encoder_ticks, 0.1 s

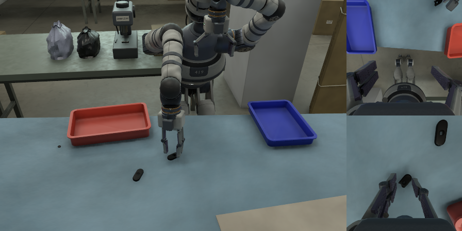R joints 147 -14 -19 59 28 -59 14, 596 -185 42, 15 2 -99, -40 -91 -8, 39. L joints 159 10 91 80 -48 -104 76, 344 -1 281, 0 0 -100, 0 -100 0, 120. Torso joints 360. Camera 1361 -265 722, -82 9 -57, 11 99 0
3718,1892,1835,2718,2365,1382,2203,39,3852,2159,3083,2954,1498,860,2911,120,360

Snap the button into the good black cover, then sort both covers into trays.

3686,1878,1789,2667,2385,1314,2399,39,3852,2159,3083,2954,1498,860,2911,120,360
